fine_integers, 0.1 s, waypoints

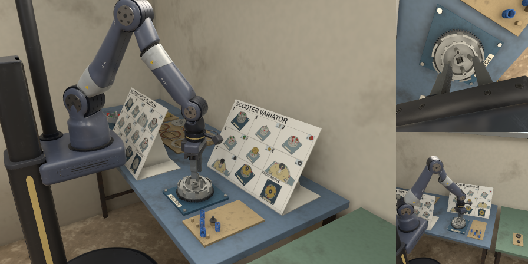R 325 -329 106, 0 0 -100, -72 -69 0, 40. Base. Camera -160 -1182 639, 47 80 -37, 86 -51 -2
32467,-32851,10593,-28871,12295,16,3963,0,0,0

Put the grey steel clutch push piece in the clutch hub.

30474,-41925,10167,-28425,13282,23,2613,-7,-27,-2
